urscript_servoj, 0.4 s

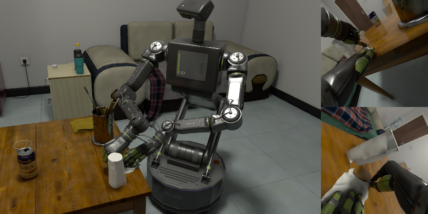R joints 50 15 -59 71 -3 -80 53, 631 -176 590, 11 -40 -91, 97 -17 19, 0, tips 13 38 126, 17 50 125, 7 45 63, -10 43 56, -22 41 51. L joints 55 11 -97 84 1 -48 79, 493 -101 525, 25 -15 -96, -83 48 -29, 30, tips 55 -104 74, 27 -144 97, 4 -155 100, -17 -145 97, -40 -123 85. Torso joints 195. Camera 1427 360 1323, -84 -33 -43, -39 92 5
servoj([0.8669, 0.2696, -1.0344, 1.2353, -0.0568, -1.3946, 0.9231]) # right
rq_move(255) # right
set_thumb([0.013, 0.038, 0.126]) # right
set_index([0.017, 0.050, 0.125]) # right
set_middle([0.007, 0.045, 0.063]) # right
set_ring([-0.010, 0.043, 0.056]) # right
set_little([-0.022, 0.041, 0.051]) # right
servoj([0.9646, 0.2007, -1.6959, 1.4639, 0.0170, -0.8339, 1.3759]) # left
rq_move(175) # left
set_thumb([0.055, -0.104, 0.074]) # left
set_index([0.027, -0.144, 0.097]) # left
set_middle([0.004, -0.155, 0.100]) # left
set_ring([-0.017, -0.145, 0.097]) # left
set_little([-0.040, -0.123, 0.085]) # left
set_torso([0.195])

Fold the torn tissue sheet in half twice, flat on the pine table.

servoj([0.8658, 0.2771, -1.0313, 1.2593, -0.0539, -1.4117, 0.9185]) # right
set_thumb([0.016, 0.053, 0.121]) # right
set_index([0.019, 0.039, 0.122]) # right
set_little([-0.021, 0.041, 0.051]) # right
servoj([0.9708, 0.1955, -1.7034, 1.4518, 0.0552, -0.8308, 1.3609]) # left
rq_move(216) # left
set_index([0.027, -0.143, 0.097]) # left
set_middle([0.005, -0.145, 0.111]) # left
set_ring([-0.018, -0.143, 0.099]) # left
